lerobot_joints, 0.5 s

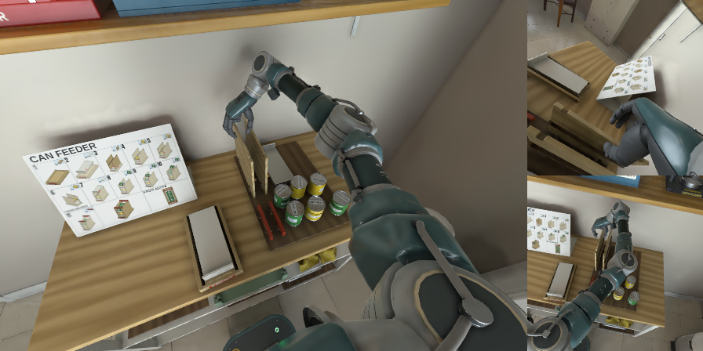R joints 78 33 -64 44 105 -87 -76, 668 -205 1071, -1 0 -100, 9 100 -1, 33, tips 15 23 124, 24 71 125, 6 71 125, -10 40 66, -21 39 60. Torso joints 800. Base. Head -25 50. Camera 125 -37 1517, 57 -27 -77, -43 -90 0
{"j1.pos": 77.9, "j2.pos": 32.5, "j3.pos": -64.5, "j4.pos": 43.9, "j5.pos": 104.7, "j6.pos": -86.6, "j7.pos": -76.0, "grip.pos": 35, "thumb_x.pos": 15.3, "thumb_y.pos": 23.0, "thumb_z.pos": 123.9, "index_x.pos": 23.7, "index_y.pos": 70.9, "index_z.pos": 125.1, "middle_x.pos": 6.4, "middle_y.pos": 71.4, "middle_z.pos": 125.0, "ring_x.pos": -9.7, "ring_y.pos": 40.4, "ring_z.pos": 66.3, "little_x.pos": -21.3, "little_y.pos": 38.9, "little_z.pos": 59.7, "t1.pos": 800.4, "forward.pos": 0.0, "left.pos": 0.0, "turn_left.pos": 0.0, "pan.pos": -25.4, "tilt.pos": 50.4}

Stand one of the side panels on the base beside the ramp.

{"j1.pos": 75.7, "j2.pos": 32.4, "j3.pos": -66.5, "j4.pos": 42.8, "j5.pos": 106.5, "j6.pos": -83.2, "j7.pos": -78.2, "grip.pos": 18, "thumb_x.pos": 15.4, "thumb_y.pos": 35.4, "thumb_z.pos": 121.9, "index_x.pos": 22.7, "index_y.pos": 63.3, "index_z.pos": 124.1, "middle_x.pos": 6.4, "middle_y.pos": 63.3, "middle_z.pos": 124.0, "ring_x.pos": -9.7, "ring_y.pos": 40.4, "ring_z.pos": 64.3, "little_x.pos": -21.3, "little_y.pos": 38.9, "little_z.pos": 57.7, "t1.pos": 800.6, "forward.pos": 0.0, "left.pos": 0.0, "turn_left.pos": 0.0, "pan.pos": -25.4, "tilt.pos": 50.4}
